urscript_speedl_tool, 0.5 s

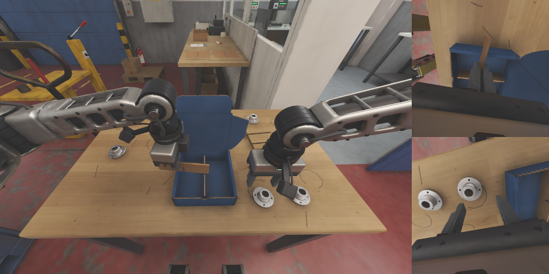R 161 371 188, -1 100 0, -100 -1 -1, 60. L -88 337 226, -1 100 2, 9 -2 100, 3. Base. Head 0 45. Camera 466, 0 71 71, 100 0 0

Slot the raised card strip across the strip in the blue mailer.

speedl(in_tool([0.014, -0.041, 0.005, 0.00, 0.00, 0.00]), a=5) # right
rq_move(115) # right
speedl(in_tool([-0.105, 0.037, 0.065, 0.05, -0.02, -0.17]), a=5) # left
rq_move(254) # left
set_base([0.000, 0.000, 0.000])
set_head([0.00, 0.00])
